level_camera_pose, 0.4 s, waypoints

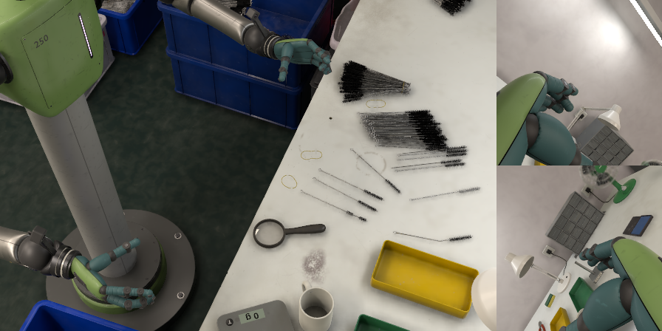R -257 1193 655, 96 0 29, 29 8 -95, 96, tips 15 -12 123, 21 106 124, 4 106 125, -13 107 122, -28 104 102. L 94 1180 1184, 10 -10 -99, -95 30 -13, 93, tips 15 12 123, 19 -106 124, 4 -86 123, -13 -92 122, -28 -99 105. Camera 2227, -3 80 60, 100 4 0
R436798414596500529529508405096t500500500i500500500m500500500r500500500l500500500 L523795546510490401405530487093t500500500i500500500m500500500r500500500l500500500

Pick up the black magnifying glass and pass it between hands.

L523795546510490401406530487072i496500500m502543455r502553445l507561458
